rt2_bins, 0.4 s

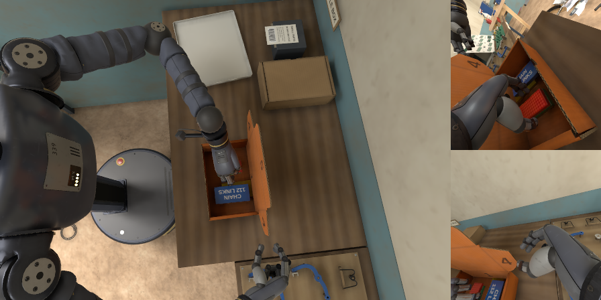R 579 -259 183, 13 81 -57, 99 -17 0, 22, tips 15 28 124, 23 65 125, 6 65 125, -10 40 66, -21 39 60. L 505 -7 43, 28 0 -96, -1 100 0, 56, tips 15 -11 125, 24 -82 125, 7 -82 125, -10 -40 66, -22 -39 59. Base. Camera 474 -149 902, 3 23 -97, 99 -12 0

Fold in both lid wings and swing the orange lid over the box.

0 128 128 128 128 128 128 195 128 128 128 128 128 128 128 128 128 128 128 128 128 128 128 128 132 176 125 134 135 105 128 128 128 128 128 128 128 128 128 128 128 128 128 128 128 128 128 128
